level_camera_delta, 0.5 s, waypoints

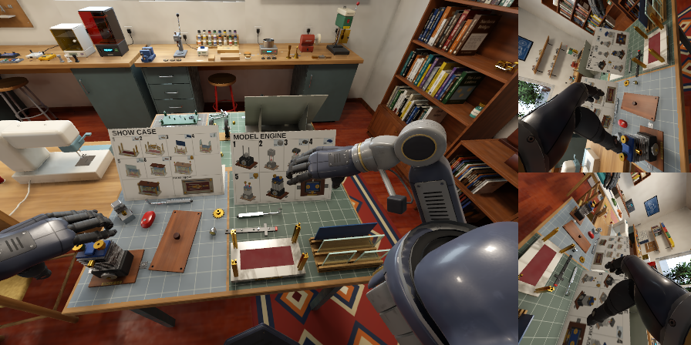R 145 392 342, -6 93 37, -99 -9 7, 96, tips 15 -12 123, 21 106 124, 4 106 125, -13 107 122, -28 104 102. L -343 397 163, -18 93 33, -72 11 -69, 96, tips 15 12 123, 21 -106 124, 4 -106 125, -13 -107 122, -28 -104 102. Base. Head -20 47. Camera 725, 1 72 69, 100 -2 0

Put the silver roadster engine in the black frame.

R506506513498500501500 L506502513499500501500t500500500 B558632540
